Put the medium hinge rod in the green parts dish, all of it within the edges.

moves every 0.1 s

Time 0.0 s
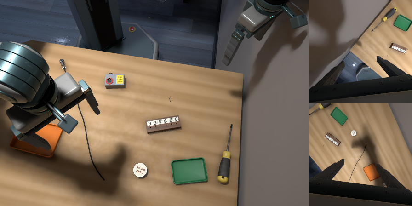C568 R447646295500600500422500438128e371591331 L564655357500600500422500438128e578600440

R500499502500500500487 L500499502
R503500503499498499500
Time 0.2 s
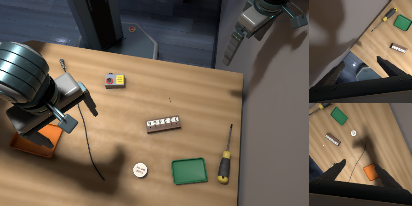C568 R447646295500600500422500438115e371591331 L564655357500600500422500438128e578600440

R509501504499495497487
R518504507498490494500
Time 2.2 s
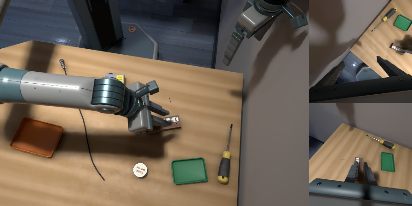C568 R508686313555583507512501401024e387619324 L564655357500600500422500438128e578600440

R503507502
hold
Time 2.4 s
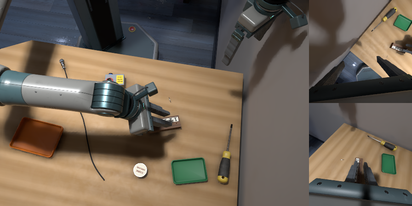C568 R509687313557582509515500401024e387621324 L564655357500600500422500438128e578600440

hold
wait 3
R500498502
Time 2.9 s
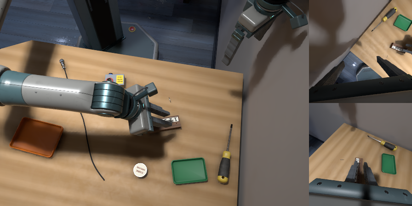C568 R509687313557582509515500401024e387622324 L564655357500600500422500438128e578600440

R500497503
hold
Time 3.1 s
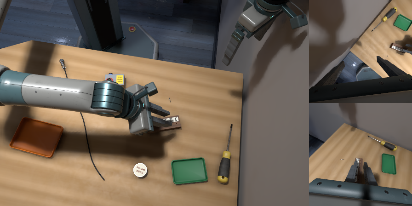C568 R509687314557582509515500401024e387622324 L564655357500600500422500438128e578600440

hold
hold
R503507502
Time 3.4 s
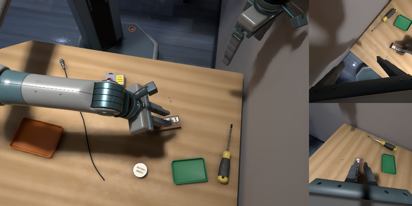C568 R509687314557582509515500401024e387621324 L564655357500600500422500438128e578600440

R506515502
R508523503e514509499
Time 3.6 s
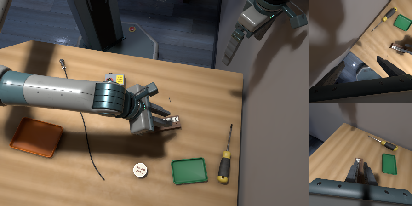C568 R509689314557582509515500401024e388623324 L564655357500600500422500438128e578600440

R508524503499500500500
R507521503
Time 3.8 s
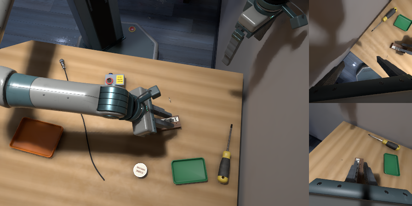C568 R511694314556582509515500401024e390624324 L564655357500600500422500438128e578599440

R505516503
R503509501
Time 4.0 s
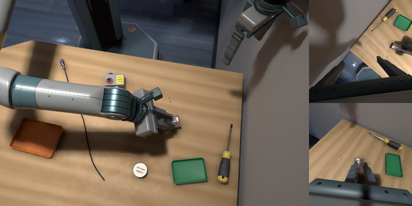C568 R512697314556582508515500401024e391625324 L564655357500600500422500438128e578600440

R501503501
hold
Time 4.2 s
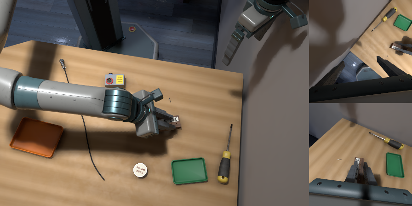C568 R512698314556582508515500401024e392626324 L564655357500600500422500438128e578600440

hold
R500499501500500500476
R500499501 L500499501
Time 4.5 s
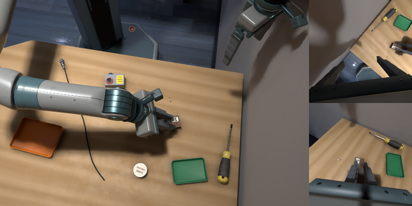C568 R512698314557582508515500401024e392626324 L564655357500600500422500438128e578600440

hold
hold
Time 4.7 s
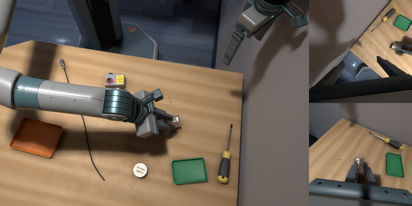C568 R512698314557582508515500401024e392626324 L564655357500600500422500438128e578599440

hold
hold
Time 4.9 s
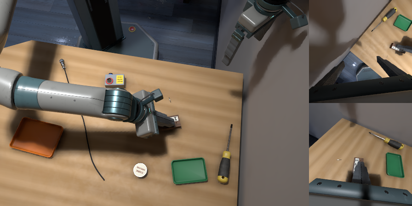C568 R512698314557582508515500401001e392626324 L564655357500600500422500438128e578599440

R500498502
R500495502
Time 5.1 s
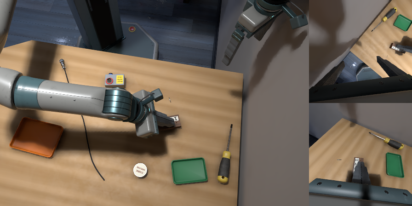C568 R512698314556582508515500401001e392626324 L564655357500600500422500438128e578599440

R500491502
R500484501
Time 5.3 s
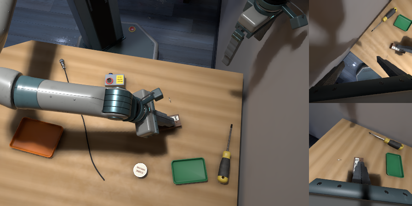C568 R512697314556582508515500401001e392626324 L564655357500600500422500438128e578600440

R500479501
R500476501
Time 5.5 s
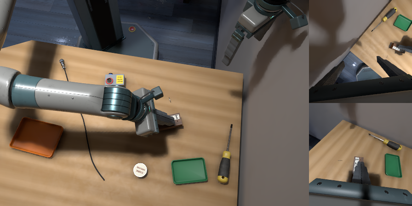C568 R512694314556582508515500401001e391624324 L564655357500600500422500438128e578600440

R500477501
R500484502
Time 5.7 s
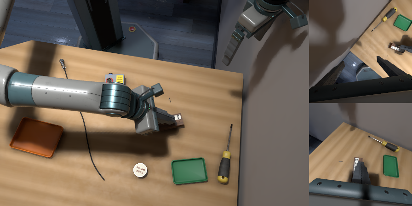C568 R512690314557582508515500401001e391623324 L564655357500600500422500438128e578599440

hold
hold
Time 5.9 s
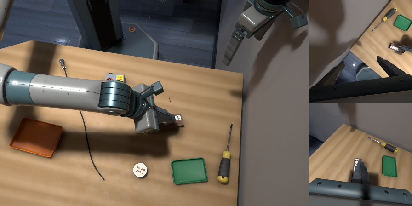C568 R512688314557582508515500401001e391622324 L564655357500600500422500438128e578599440

hold
R501498499497497502500
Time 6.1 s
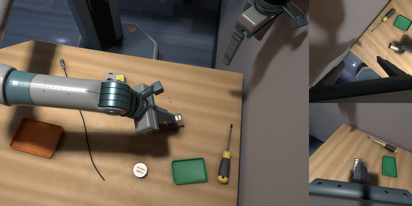C568 R512688314557582508515500401001e391622324 L564655357500600500422500438128e578600440

R502498497494494505500
R503497494490491508500
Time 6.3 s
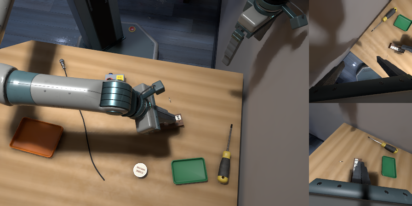C568 R512688314555583508518498402001e392621324 L563655357500600500422500438128e578600440

R504498492488489511500e530484499 Le498502496
R505497489486487512500
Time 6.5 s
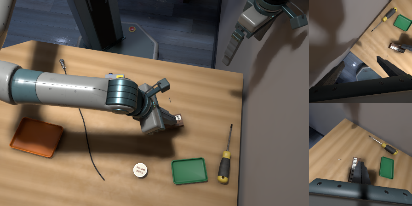C568 R513688312549587505524492403001e396619324 L564655357500600500422500438128e578600440

R506496485485486513500
R507497482484486513500
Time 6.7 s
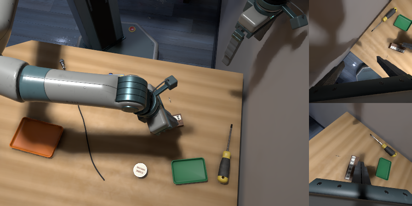C568 R514688310542591502533486407001e402616324 L564655357500600500422500438128e578600440

R509497479484486513500
R509498477485486513500
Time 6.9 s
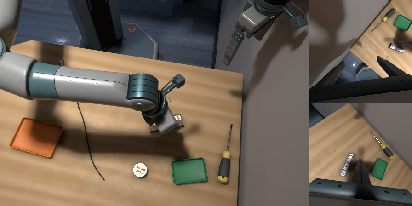C568 R515688306535594496542481411001e408613324 L564655357500600500422500438128e578600440

R510499476485486513500
R510500476485486513500
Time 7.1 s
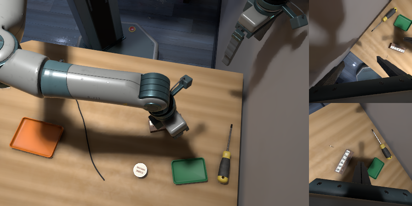C568 R517687301528596491552478417001e415611325 L564655357500600500422500438128e578600440

R510501476484486513500
R510502476484486512500e539492510
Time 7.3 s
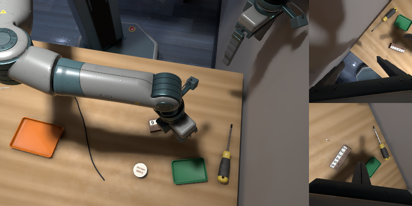C568 R519688297521597485560475424001e422610326 L564655357500600500422500438128e578600440

R509503476484486512500e538496510
R509503476484486512500e536497511
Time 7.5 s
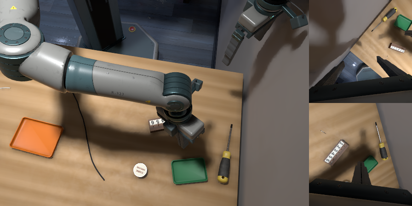C568 R520689292515596478569473432001e428609327 L564655357500600500422500438128e578600440

R509504477484486513500
R508506479484486513500
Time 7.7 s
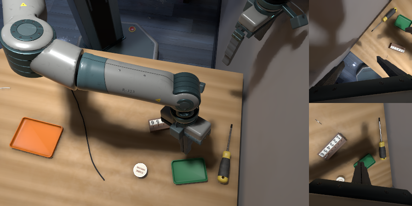C568 R522690288510595470576473441001e434608329 L564655357500600500422500438128e578600440

R508507482484486513500
R506509484485486512500
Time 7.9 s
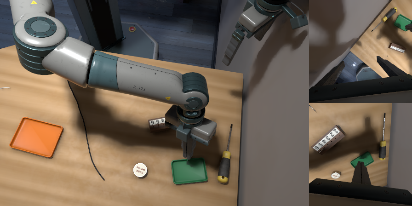C568 R523691284505592462583475450001e439609331 L564655357500600500422500438128e578600440

R505509486485486512500
R504510488485486512500
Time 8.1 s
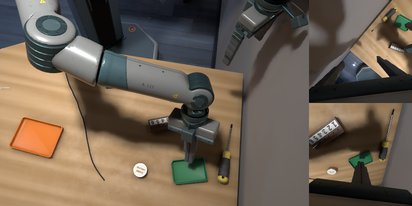C568 R524693282502589455589478460001e443610332 L564655357500600500422500438128e578600440

R504510491484486513500
R503510493484486513500
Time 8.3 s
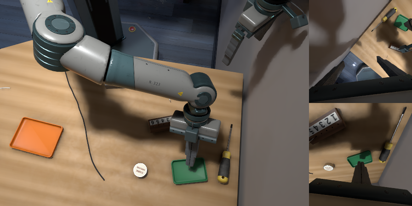C568 R525695280499585447593482470001e446611334 L564655357500600500422500438128e578600440

R502509495484486513500
R501508496485485512500e516504508
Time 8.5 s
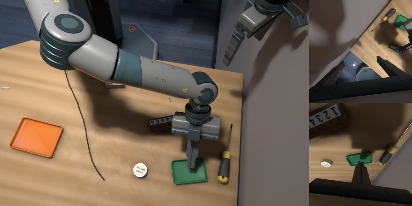C568 R526697278497579439597487479001e449612335 L564655357500600500422500438128e578600440

R500508498486486512500e516505508
R500506499488488510500e510509505
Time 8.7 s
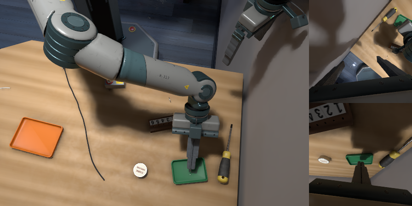C568 R526698278498573432599493489001e451612336 L564655357500600500422500438128e578600440

R500505501490491508500e504516502
R499504500e501516500
